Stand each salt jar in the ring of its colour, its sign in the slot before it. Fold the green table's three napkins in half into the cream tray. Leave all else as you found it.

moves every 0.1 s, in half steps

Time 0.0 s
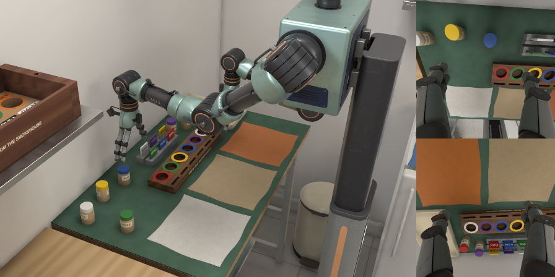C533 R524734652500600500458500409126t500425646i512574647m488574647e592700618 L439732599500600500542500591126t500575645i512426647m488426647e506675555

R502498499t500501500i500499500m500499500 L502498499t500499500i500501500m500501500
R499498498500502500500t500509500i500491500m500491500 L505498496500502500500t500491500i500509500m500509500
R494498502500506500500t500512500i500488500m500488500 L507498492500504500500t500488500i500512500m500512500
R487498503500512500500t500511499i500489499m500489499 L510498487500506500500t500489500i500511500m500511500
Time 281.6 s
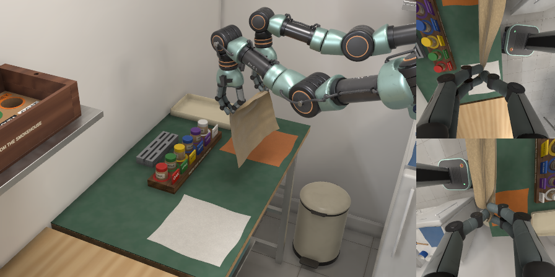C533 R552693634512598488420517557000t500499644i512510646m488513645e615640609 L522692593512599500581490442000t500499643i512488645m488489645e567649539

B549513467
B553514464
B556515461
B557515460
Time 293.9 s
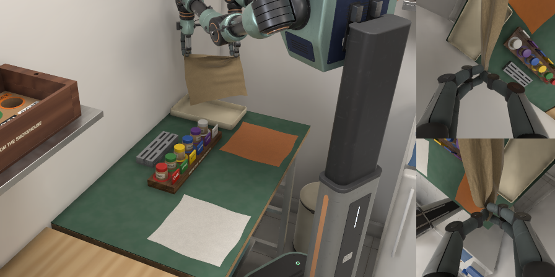C533 R531702729505592461483539591000t500499644i512510646m488513644e587641697 L482698719500600500519500402000t500499643i512489645m488489645e517645647

R498510474489518499500 L491506504503518500500
R498510474489518499500 L491506504503518500500
R498510474489518499500 L491506504501518502500
R497510472490518500500 L491504504503518500500
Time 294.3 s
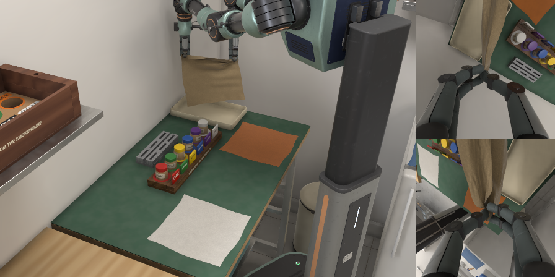C533 R529705724500588453497547588000t500499644i512510646m488513644e588643697 L479700721500600502504502400000t500499643i512489645m488489645e515642648

R497510472488518501500 L492506503503518500500
R495510474487518500500 L494506502506518501500
R495510474487518500500 L494504502507518500500
R495510474488518501500 L495504504507518500500
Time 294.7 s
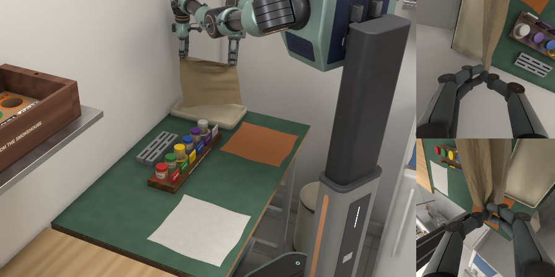C533 R527707720494585447506553584000t500499644i512510646m488513644e589645696 L477702722500600504493504400000t500499643i512489645m488489645e513640648

R497512472488518501500 L494504502507518500500
R493510475488516501500 L496506501508518501500
R493510475487516500500 L496506501508518501500
R492512473488518501500 L497506502508518501500
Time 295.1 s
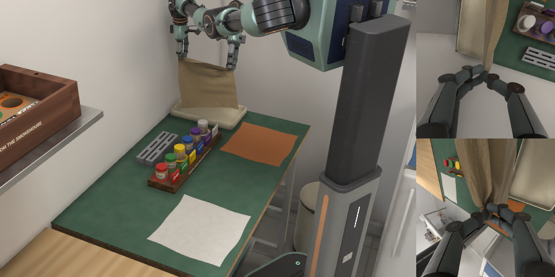C533 R525710714486579440517561577000t500499644i512510646m488513644e590649695 L475704724501599510479510403000t500499643i512489645m488489645e512640647

R494512472490520503500 L497506502507518502500
R492512473488518504500 L498506501507518502500
R492510473490518503500 L498504501507516502500
R493508478492516503500 L497504500508516501500
